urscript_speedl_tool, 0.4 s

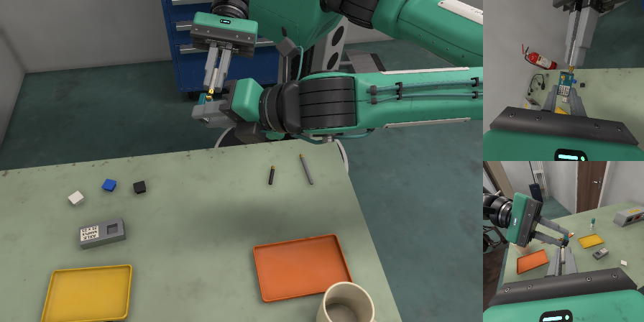R -55 443 518, -19 36 -91, -98 -9 17, 8. L -64 456 452, -82 45 35, 54 82 19, 24. Camera 717, -1 79 62, 100 2 0

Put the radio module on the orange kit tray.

speedl(in_tool([0.000, 0.004, 0.000, 0.02, 0.00, 1.94]), a=5) # right
rq_move(255) # right
speedl(in_tool([-0.001, -0.001, 0.001, 0.00, 0.00, 0.00]), a=5) # left
rq_move(252) # left
